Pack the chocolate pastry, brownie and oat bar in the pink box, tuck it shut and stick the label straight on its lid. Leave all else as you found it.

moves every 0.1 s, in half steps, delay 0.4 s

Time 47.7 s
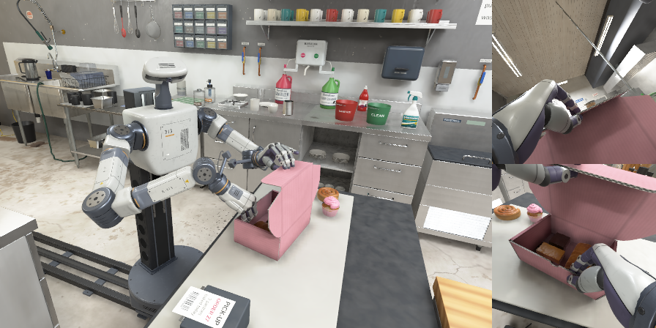C523 R508636463520590539590499455000t515541624i520554625m505553625r488551622l473550609e400622442 L537595465552520417489598516000t515465624i517452624m506450624r487450622l472412610e524639586

L498482503518500528500i497514493m500513494
L501480503518500528500e526446493
L503480499519500526500
L504478498517500525500t502475489m499509495r501504498
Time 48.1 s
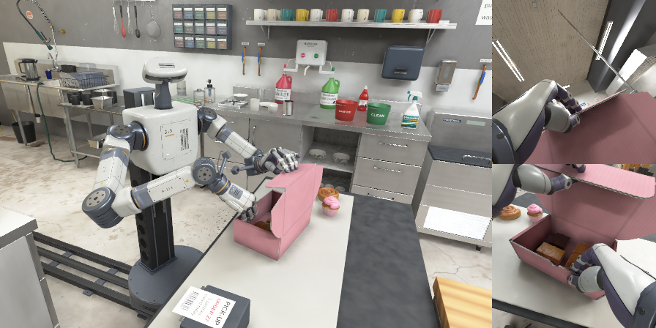C523 R508636464520590539590500455000t515541624i520554625m505553625r488551622l473550609e400622442 L538596464552520417488598516000t514463623i522450625m505446626r487446623l472412610e524639585

L504478498516498524500
L504480498513498520500i493513494
Rr500497499 L501486498510500514500
Li494514493m502509496r500502499
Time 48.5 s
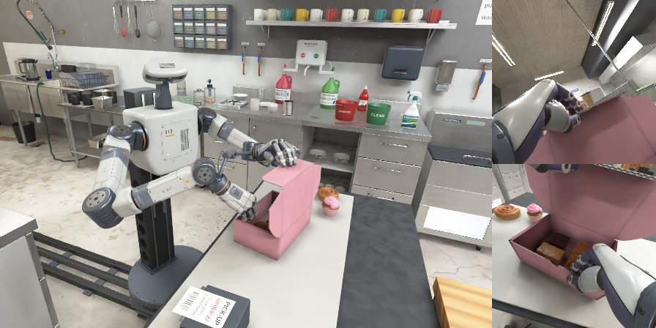C523 R508636463520590539590500455000t515541624i520554625m505553625r488551622l473550609e400622442 L537592465547537420472592526000t515464624i526452624m505449626r487449622l472412610e529629584

hold
hold
Li500513494m499508496
Rt501520491i500489495m500493496 Lt502481493i501510496m499506497r500501500
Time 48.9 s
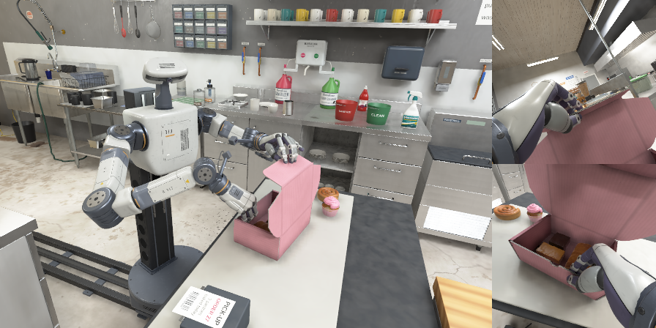C523 R508636463520590539590500455000t515541624i520554625m505553625r488551622l473550609e400622442 L537588465541550424460585534000t515464623i525452625m503450625r488450622l472413610e531622582

Rt500507498i500496499m500498499r500499500 L503500499t501493498i501503499m500502499l500499500
Rt500499500i500501500m500501500r500501500l500501500 Lt500501500i499499500m502499500r500499500
Rt500497500i500503500m500503500r500503500l500504500 Lt500503500i499497500m501497500r500496500l500497499
R500500500t500496500i499505500m500505500r500505500l499505500 Lt500505500i500494501m501495500r500495500l500495498
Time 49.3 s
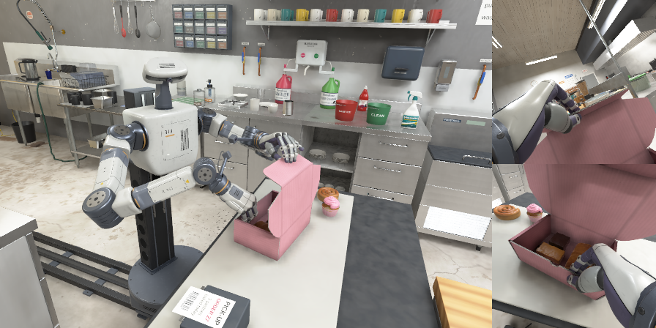C523 R508636463520590539589500455000t515541624i520554625m505553625r487551622l473550609e400622442 L537588465541551424460585535000t514464623i519451625m505450626r487450622l472413610e531622582

Rt500483499i500515500m500514499r500520500l500521500 Lt500518500i499479499m501480499r499484500l500490496
Rt500473500i500526500m500524500r500524500l500529500 Lt500527501i500467499m500467500r498470501l499488495
Rt500476500i501522500m500520500r501525499l500526500 Lt500519500i500474498m499478499r500476500l501494497
Rm500515500 Lt501509500i501485500m499489499l501495497
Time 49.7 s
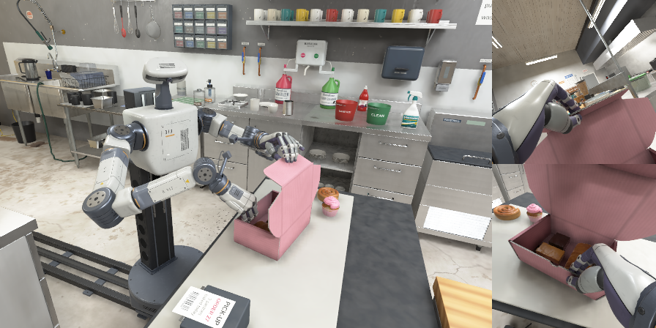C523 R508636463520590539589500455001t515539625i520556625m504554625r487552622l473552609e400622442 L537588465541551424459585535003t514466624i519449625m506448626r487448622l471411609e531621581

Rm500507500l500506499 Li501497501m499497500r501495499l501496498
Rr500502500 Li501500501m499498500l500497499
Ll500501501
Ll501505503
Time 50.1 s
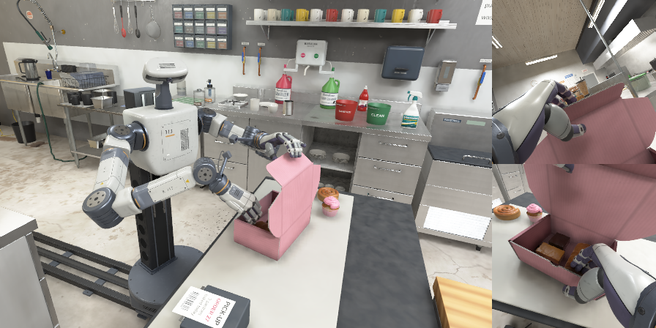C523 R508636463520590539589500455047t515515625i520579626m504576625r487577622l472580610e400622442 L537588465541551424459584535055t514489625i519419625m506419626r486421623l471400605e531621581

Ll501506503
Ll501507503
R500498500 Ll500507503
R500496500 L496498502l500507503
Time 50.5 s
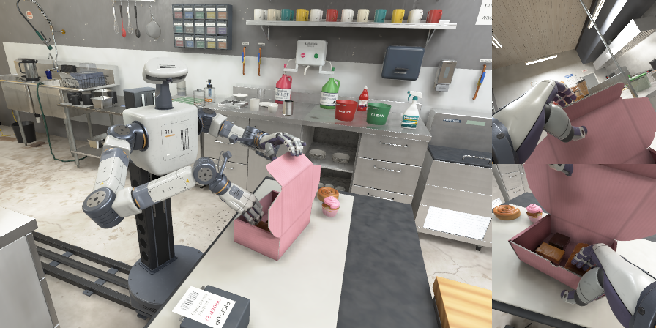C523 R508636463520590539589500455058t515510625i521583625m504583625r488584621l472586609e400622442 L537588465541551424459584535059t515490624i520416625m504417625r487417622l472397603e531621581

R496480502 L485492512l500508502
R495462504 L470486526e505494508
R492438502498500499500 L453478537e506490509
R490428494497500498500 L448474545l500501500e506488509
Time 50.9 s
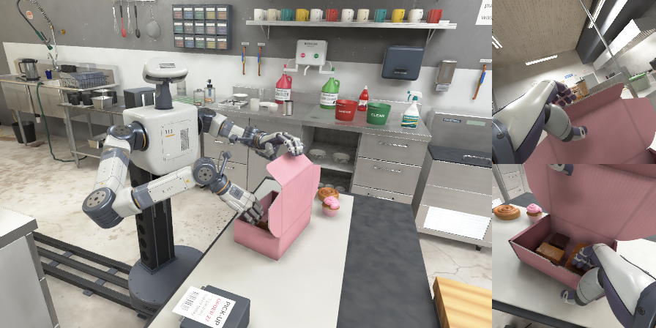C523 R508636463520590539589500455058t515510625i521583625m504583625r488584621l472586609e400622442 L537588465541551424459584535059t515490624i521416625m504417625r487416622l472407608e531621581

R489434460492502495500 L474482557505498503500e509492522
R490450425486506491500 L512498564507494507500e516490546
R492462403483506489500 L551516565512492510500
R494468400481506488500 L577526562515492510500
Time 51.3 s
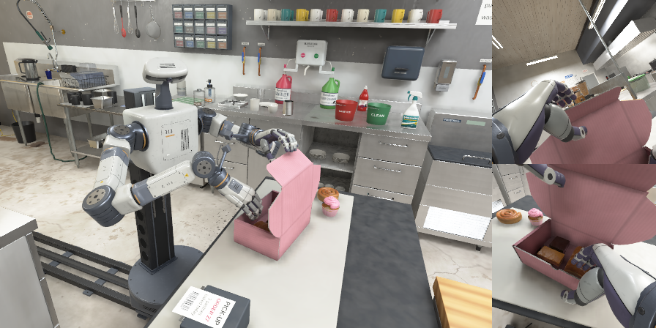C523 R507629464520590539589500455058t515510625i521583625m504583625r488584621l472586609e401619441 L531585469541551424459585535059t515490624i521416625m504417625r487416622l473414609e532620583

R495468395481506486500 L589530561515492510500
R494470397481506486500 L589530561515492510500e513488581
R492470396480508487500 L588530560515492510500e509486576
R495470395480506487500 L590530559517492511500e506484573
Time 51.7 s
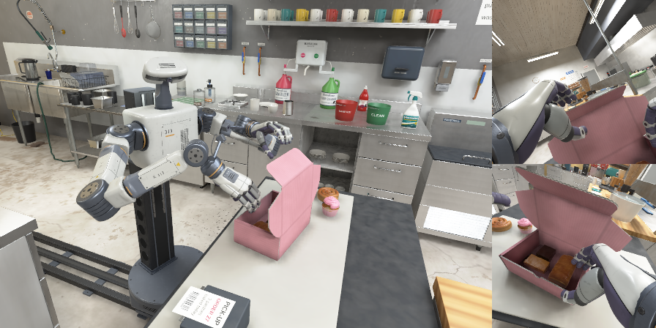C523 R506617451526592531588491453058t515510625i521583625m504583625r488584621l472586609e398614439 L532584482541556428455581537059t515490624i521416625m504417625r487416622l473414609e535619591

R511472400478502486500 L592534549517494511500e503482559
R528476407477496483500 L597534533519498512500
R552482424476488482500 L598538498520508513500
R572492441476480482500 L594538462520518513500
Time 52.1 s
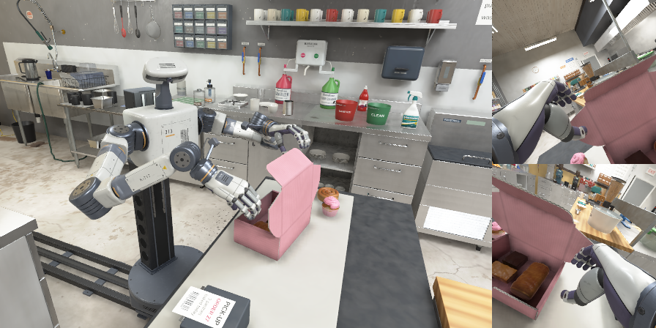C523 R505611429536592517584476452058t515510625i521583625m504583625r488584621l472586609e394612438 L550591495541566437447573543059t515490624i521416625m504417625r487416622l473414609e537617607

R586498462477478483500 L583534436519522512500
R587498474481482488500 L566526428515520510500
R574498492488488493500 L541516431508512505500
R556498505 L519506443
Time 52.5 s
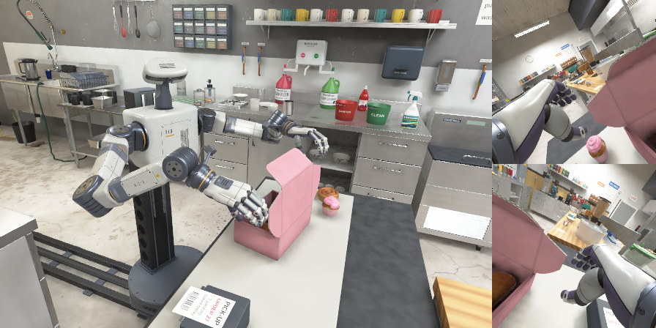C523 R510605410545589504582460459058t515510625i521583625m504583625r488584621l472586609e399610439 L569598502535577447442562552059t515490624i521416625m504417625r487416622l473414609e538613615

R530500509 L504500467500500500500
R510498504498500499500
hold
L498500499
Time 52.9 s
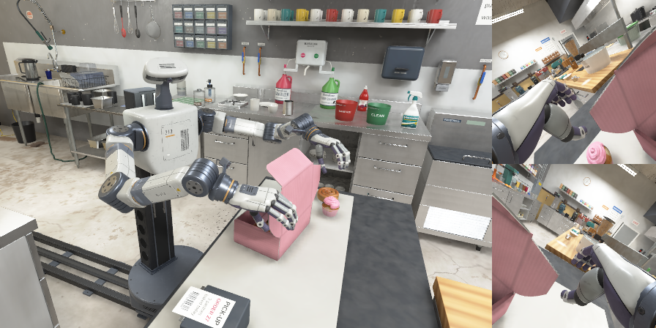C523 R527605404552585500583449475058t515510625i521583625m504583625r488584621l472586609e415608443 L583604489522585452445552565059t515490624i521416625m504417625r487416622l473414609e539609602

hold
hold
R497500517 L484502499
R490502531 L468502499
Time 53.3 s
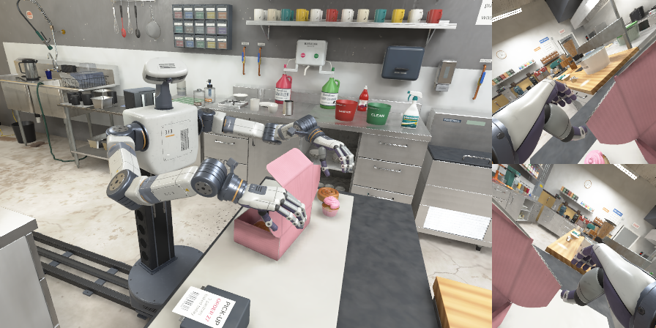C523 R531605404553585499582448477058t515510625i521583625m504583625r488584621l472586609e419607444 L583604485522585452445552565059t515490624i521416625m504417625r487416622l473414609e538608598

R482504540e458516488 L456502503
R476504539 L454504506
R474504541 L452506505
R478506543 L451506502e500504514
R483506546506498499500t505501500 L449506499498502503500t506499501
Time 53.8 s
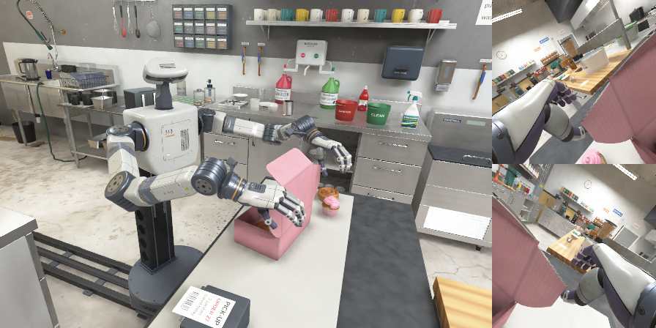C523 R530605408553585499582448477058t515510625i521583625m504583625r488584621l472586609e414610443 L579605484522585452445552565059t515490624i521416625m504417625r487416622l473414609e538609599

R486506548508496498500t507502500 L449506494496504507500t508497501
R491506541512492496500t508503501 L458508492494506510500t509497501
R495506530515490495500t507503501 L470506491490508512500t508496500
R501506522518490495500t506503500 L479504492489510514500
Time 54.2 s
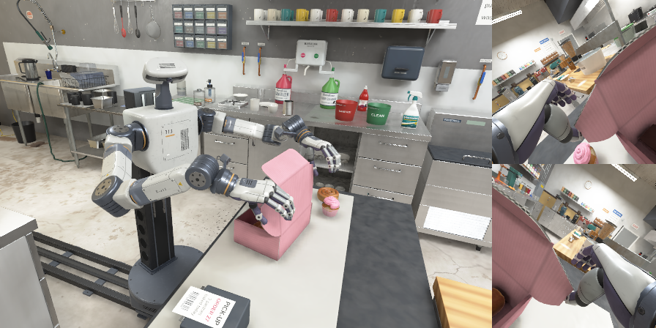C523 R525606415553585498582448477059t509509624i521583625m504583625r488584621l472586609e408612441 L572606486523585452445552565060t509492624i521416625m504417625r487416622l473414609e538610602

R503504518519490496500t505502500 L484504492489512514500
R503502518519490496500 L485500490486512515500
R504500517518490495500 L485500490486510515500
R507500516518490495500t503501500 L486500489489510514500
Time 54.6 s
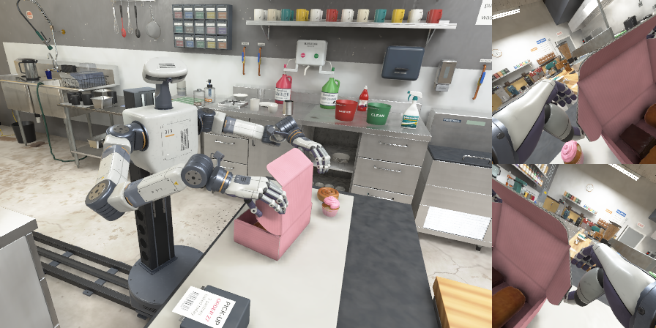C523 R522606423555583507582448477058t515510624i521583625m504583625r488584621l472586609e404615441 L563606485516583447445552566059t515491624i521416625m504417625r487416622l473414609e538612603

R507500516518488495500t502501500 L489500488489510514500t502499501
R509500515518488495500 L490500486489512514500t502499501i501501500
R509500515518490495500 L490502486489510514500
R507504516518490495500 L487504487489510514500t502498500
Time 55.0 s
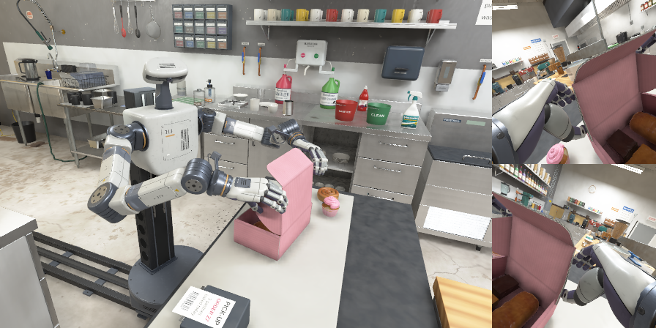C523 R523607427556580522582448476057t516511624i521583625m504583625r488584621l472586609e405618442 L559607483503579439445552565057t516489624i521416625m504417625r487416622l473414609e537615604

R501508517515492495500t501502500i501500500 L483508489490510512500t500499500r500503500l500504500
R490518520508494498500 L478516501493506507500t499495499i500503500m500502500r500505500l500506500
R478526519503498499500 L472526511t500491499i500506500m500503500
R472532518 L470532517t501490499
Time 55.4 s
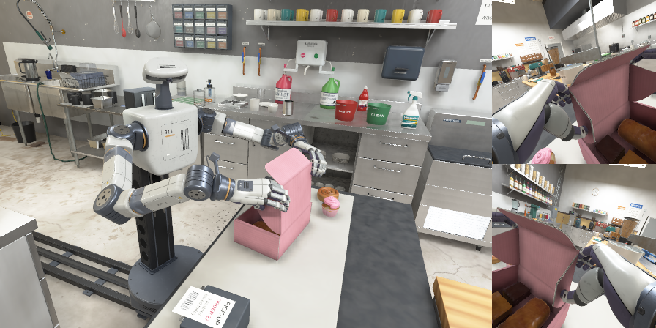C523 R525607431557573537582448477058t516510624i521583625m504583625r488584621l472586609e409621444 L556607480489573433445551566059t516490625i521416625m504417625r487416622l473414609e537618603

R475536517t501500500 L473538516t501493500i500506500m500504500r500504500l500502500
R479540515 L478542512t501497500r500505500l500504500
R483544513t500499501i499499500 L482546510t501500500i500505500
R489544507 L487546509t501502500
